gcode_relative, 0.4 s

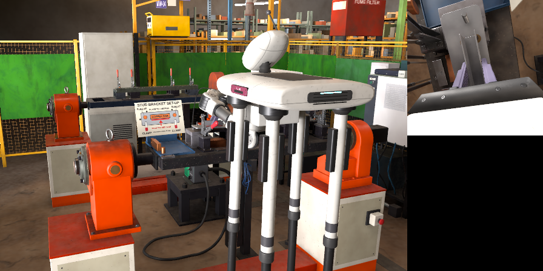R 836 -41 1107, -1 47 -88, 100 1 -1, 30. Base. Camera -1309 882 1602, 90 -36 -24, -37 -93 0

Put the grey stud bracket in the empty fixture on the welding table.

G91 G1 X-0.8 Y-4.5 Z-0.1 A-0.4 B0.0 C-0.1 S0.5
